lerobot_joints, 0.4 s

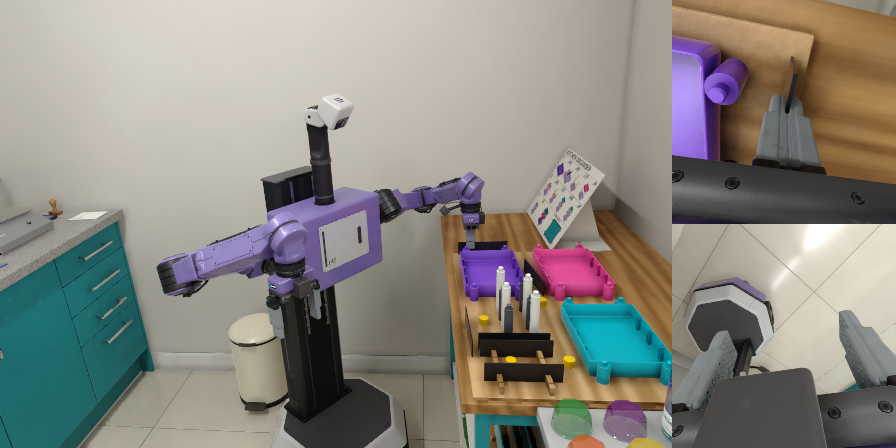R joints 154 82 52 111 -17 -143 86, 400 -400 978, 0 0 -100, 0 -100 0, 94. L joints 129 112 70 135 -30 -145 123, 304 413 866, 0 0 -100, -62 78 0, 2. Torso joints 596. Base. Camera 1221 -959 1550, -72 61 -33, 67 74 -9
{"right_j1.pos": 153.6, "right_j2.pos": 81.6, "right_j3.pos": 52.1, "right_j4.pos": 111.0, "right_j5.pos": -16.7, "right_j6.pos": -142.8, "right_j7.pos": 85.6, "right_grip.pos": 100, "left_j1.pos": 128.8, "left_j2.pos": 111.7, "left_j3.pos": 69.9, "left_j4.pos": 135.3, "left_j5.pos": -29.9, "left_j6.pos": -145.1, "left_j7.pos": 123.2, "left_grip.pos": 2, "t1.pos": 595.8, "forward.pos": 0.0, "left.pos": 0.0, "turn_left.pos": 0.0}

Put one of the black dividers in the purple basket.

{"right_j1.pos": 153.5, "right_j2.pos": 81.7, "right_j3.pos": 52.1, "right_j4.pos": 111.0, "right_j5.pos": -16.7, "right_j6.pos": -142.8, "right_j7.pos": 85.6, "right_grip.pos": 100, "left_j1.pos": 126.0, "left_j2.pos": 108.9, "left_j3.pos": 76.4, "left_j4.pos": 134.2, "left_j5.pos": -22.9, "left_j6.pos": -148.3, "left_j7.pos": 127.1, "left_grip.pos": 0, "t1.pos": 595.9, "forward.pos": 0.0, "left.pos": 0.0, "turn_left.pos": 0.0}
